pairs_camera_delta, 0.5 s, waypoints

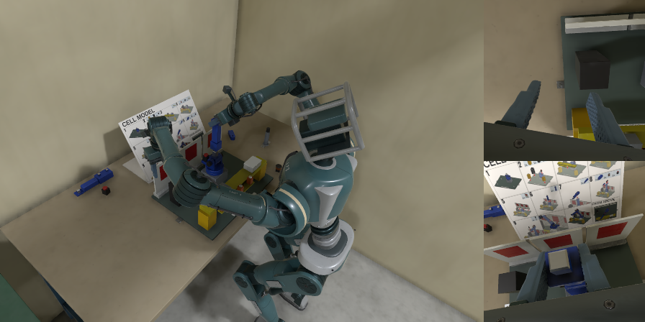R -108 -159 1231, -63 22 74, 59 -49 64, 35. L -297 38 1156, -9 75 65, 79 -35 51, 58. Base. Camera 1029, 9 -75 -65

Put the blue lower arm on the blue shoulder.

R: position x=-3 y=+8 z=+7 rotation rx=+0.0 ry=+0.4 rz=+0.3 grip=-5 | base forward=+0 left=+0 turn_left=+0.0
